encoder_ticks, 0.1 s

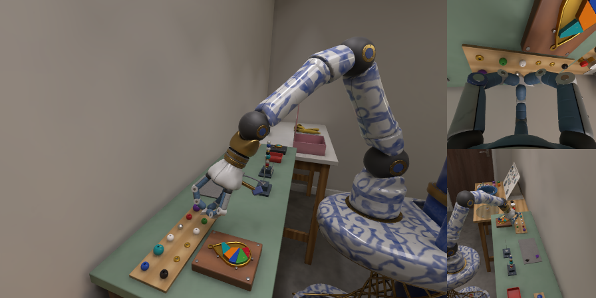R joints -14 24 19 104 -18 25 -25, 555 270 72, 42 23 -88, 29 88 37, 11, tips 0 -13 132, 12 6 133, -12 6 133. Torso joints 504. Base. Camera 397 710 405, 24 -92 -32, -97 -25 1
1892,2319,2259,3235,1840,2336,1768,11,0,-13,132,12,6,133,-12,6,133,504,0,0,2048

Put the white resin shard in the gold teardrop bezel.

1915,2359,2346,3171,1810,2446,1571,0,0,-12,131,7,5,129,-8,4,130,504,0,0,2048
